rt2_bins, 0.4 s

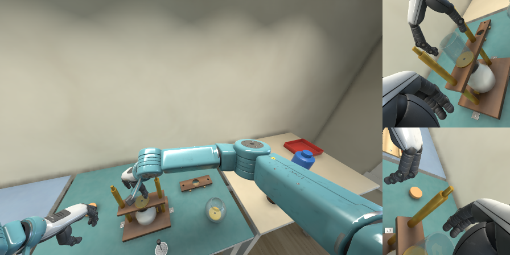R 468 96 223, 2 -2 -100, 71 70 0, 71, tips 16 3 124, 21 90 126, 4 90 125. L 389 252 195, 0 0 -100, -84 54 0, 31, tips 15 -24 124, 21 -69 125, 4 -70 125. Base. Camera 135 -24 686, 82 -23 -53, -27 -96 0

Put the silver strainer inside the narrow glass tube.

0 128 97 181 130 127 95 47 128 126 128 128 131 128 128 131 128 111 58 110 128 128 85 173 128 128 128 128 128 128 128 128 128 128 128 128
